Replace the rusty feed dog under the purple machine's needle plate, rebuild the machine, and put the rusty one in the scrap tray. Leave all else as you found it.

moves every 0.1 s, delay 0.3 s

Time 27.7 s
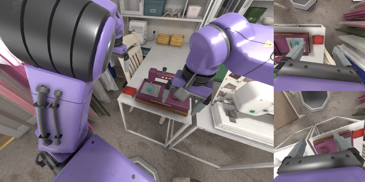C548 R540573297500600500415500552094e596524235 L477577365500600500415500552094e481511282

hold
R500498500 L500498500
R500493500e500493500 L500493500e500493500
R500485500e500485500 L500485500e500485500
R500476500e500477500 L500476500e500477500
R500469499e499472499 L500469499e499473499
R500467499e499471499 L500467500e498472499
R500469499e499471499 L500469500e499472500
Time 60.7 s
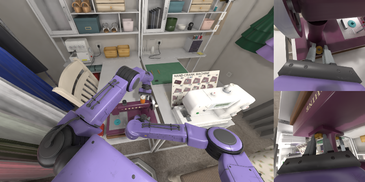C548 R519652325533568565411500545025e576592270 L514652350490571430401501514025e491564326

R497498498500438499500e549482464 L502501502499438500500
R497501497501444499500 L503500502499444500500
R498501498502459500500e516463494 L502500502499458501500e487474492
R500501498501477500512 L501500501499476501512
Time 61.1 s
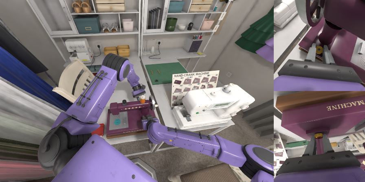C548 R517652326479569569404499472025e601596256 L515652351541571443418501443025e481552329

R500500499501501499500 L500500500499501501500
R502495501500524498500 L498499499499525500500
R501492500500543499508e483529509 L496498498499543500508e514526507
R502492500501557500500e466526524 L495498498499556500500e521536508
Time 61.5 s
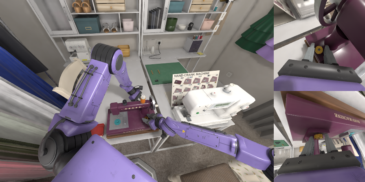C548 R517652325451568554425499434037e609585251 L516652351562571466451501413037e476541326

R502496498502566500500e445517539 L496499498500564501500e527543505
R502499498502571500500e426504549 L497500499500570501500e530546501
R502501497502573500500 L497500499500572501500
R503502498501572500500 L496501499500571500500
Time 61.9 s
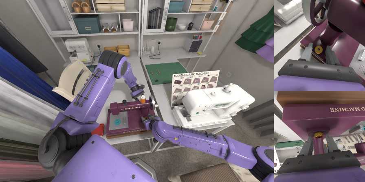C548 R518651325481570569404500474045e605592254 L514651351540571441417501445045e479548328

R504503498501568499492 L496503499500567500492
R504502498500552499500e436496516 L497503499500550500500
R502501498500530499463 L500502499500529500462
R499500498500500500500 L501500499500500500500
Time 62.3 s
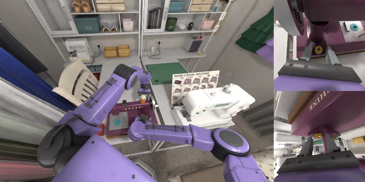C548 R519652324537569562414500552040e581592268 L513652350485571431402500522045e489563327

R497499498500475500500 L502500500500476500500
R496499498500456500500 L503500499500456500500e478487513
R495498498500444500500 L503500500500444500500
R495497498500437500500e578510467 L503500500500437500500
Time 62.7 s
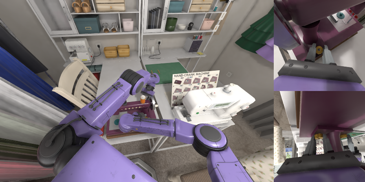C548 R520652324555568548434500575025e565591273 L513652350466571439413501550025e496567324

R495497498499433500500e581510456 L503500501500433500500
R495496499499433499500e574505451 L502500502499433500500e471458501
R496496499500435499500 L502501502499434500500
R497498498501440499500 L502500502499440501500
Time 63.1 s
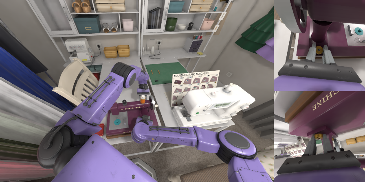C548 R519652325516568571403499523025e585593267 L514652350507571430400501491025e488561328

R497500497501447500500 L503500502499447501500
R499500498501464500500 L502500502499464501500
R500500498501483500512 L501500501499482501512
R501498499501509499500 L499500500499508500500e505506501
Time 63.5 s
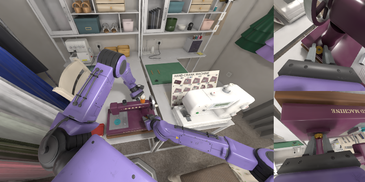C548 R517652326465569563412499452025e606593253 L515652351552571453432502427025e478547329

R502495500501530499500 L497499499499530500500
R502492501501548499508 L495498498499548500508
R502493500501560500500 L495498498500560501500e524538507
R501497498502568500500 L496499498500567501500e529544504
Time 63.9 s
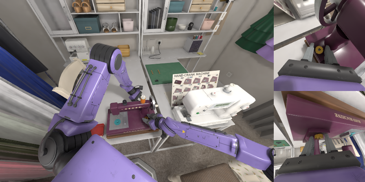C548 R517652324455569557421499438037e609585251 L516652351560571462446501416037e475541326

R501500497502572500500 L497500499500571501500e533546498
R502501497502573500492 L498500499500572501492
R504501498501574500500 L496502499500572501500
R504502498501567499500 L496503499500566500500
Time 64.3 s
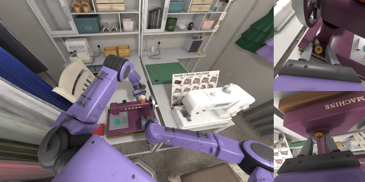C548 R518651325500569572400500499045e599593258 L514651350523571434405501468045e482553329

R503502498500546499500 L498503499499545500500
R501501498500524499500 L500501500500524500500
hold
hold
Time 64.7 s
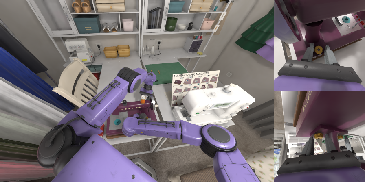C548 R520652324552568551430500571037e571591272 L513652350469571437411500545037e493566325

hold
hold
hold
R498499499500485500463e518503497 L500499499499484500463
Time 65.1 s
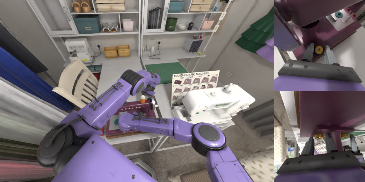C548 R520652324559568544440500580037e563590273 L513652351461571442417500556037e496567323

R496498499500469501500 L501499498499468500500
R495498499500452501500 L502499499499451500500e475486515
R495497499500443501500 L502499499500443500500
R495497499500437500500e581511465 L502499500500437500500
R495496499500434500500e581510455 L502499501499433500500
R495496500500434500500e573504452 L502500501499433500500
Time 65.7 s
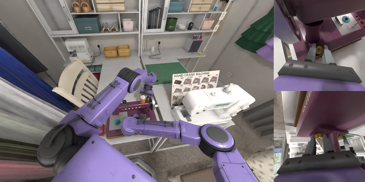C548 R519652324544568558421500561025e572591271 L513652350478571433405500531025e492565326

R496496500500436499500e559491457 L501500502499435500500
R496498499501441499500e542477470 L502500502499441500500
R497500498501449500500e524462487 L502499502499449500500
R498500499502466500500 L501500501499466500500
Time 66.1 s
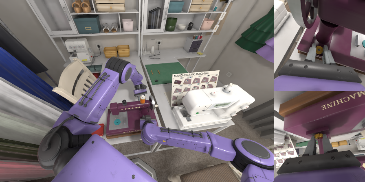C548 R518652325493569572400499492025e598595259 L514652351529571436409501460025e481553329

R499500499501486500512 L500499500498485500512
R500498500501512499500 L498499499499511500500
R502494501500533499500 L496498498499533500500e513520505
R503492501500549499508 L496498498500549500508e521531507
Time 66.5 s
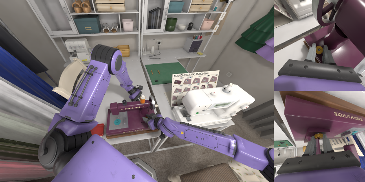C548 R517652325453569555423499436025e609585252 L515652351561571464448501415025e474542327

R503494501501561500500 L496498498500560501500e526538506
R503498499502569500500 L497499499500567501500e530545504
R502501498502573500500 L497500499500571501500
R503501498502574500500 L497501499500572501500
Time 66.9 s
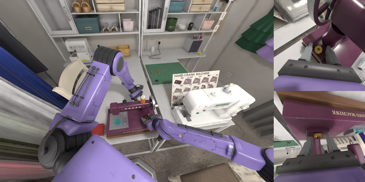C548 R517651325468570564411500455045e607590253 L515651351551570450429501430045e477546328

R504501499501572499500 L496502499500570500500
R505502499501563499492e421494523 L497502499500561500492
R503502498501544499500e446499511 L498502499500543500500
R501501498501519500463 L500501499500518501463
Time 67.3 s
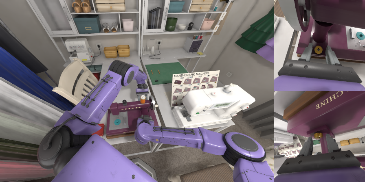C548 R518651324522569569405500531045e585592267 L514651350501571429400500500045e487560328

R498500497500490500500 L501500499500490501500
R496499498500468500500 L502500500500467500500
R495498498500451500500e561505484 L503500500500450500500e474483513
R494498498499441500500e574509474 L503500500500441500500
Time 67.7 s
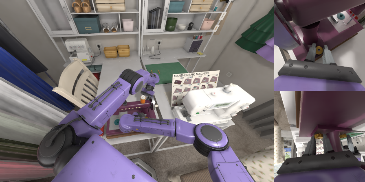C548 R520652324557568547436500577025e565590273 L513652350463571440415500553025e496567324

R494497498499435500500e582511462 L503500501500435500500
R495497499499433500500e580507454 L502501502500433500500
R495496499500434499500e570498453 L502501502500433500500
R496497499500437499500e554486461 L501501503499436500500
